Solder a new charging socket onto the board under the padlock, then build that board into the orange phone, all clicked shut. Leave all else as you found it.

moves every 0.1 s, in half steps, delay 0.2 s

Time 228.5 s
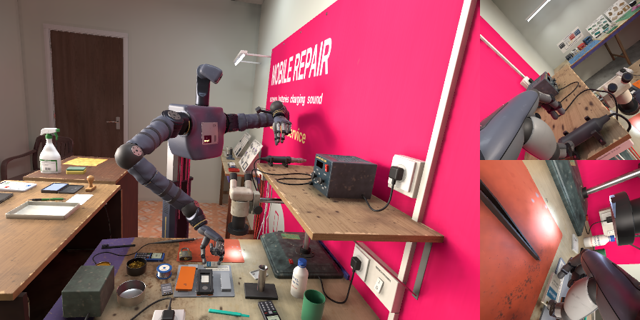C512 R483654479501587450600500501025t514518624i515574626m506543572r490541564l478539558e403557481 L546542552503594467492534594046t515484624i524423626m506423625r490460566l479461559e567520667

R496496499500494500500t500492500
R497500501500492500500i500505500
R497500501500492500500
R496500501500492500500e499490497
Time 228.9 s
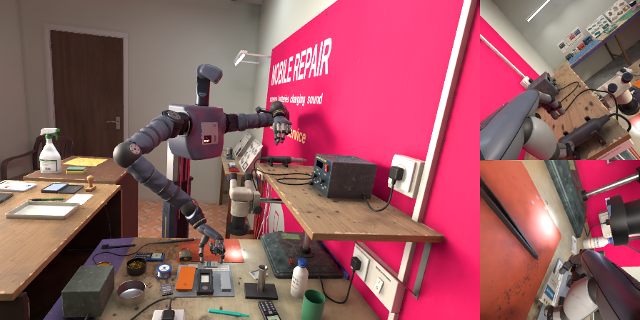C512 R483653479503587450600500506040t515509624i515585625m506543574r490540566l479539559e401556481 L546542552503594467492534594046t515484624i524423626m506423625r490460566l479461559e567520667

R496500499500492500500
R498500499
hold
hold
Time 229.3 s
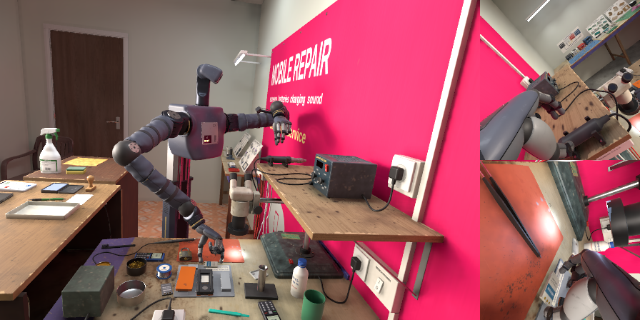C512 R482653479505587450599500511041t515508624i515585625m506543574r490540566l479539559e401555481 L546542552503594467492534594046t515484624i524423626m506423625r490460566l479461559e567520667

R499504508500504500500
R497508514501506498500
R499512510501504498500
R501514504500502500500
R501510503
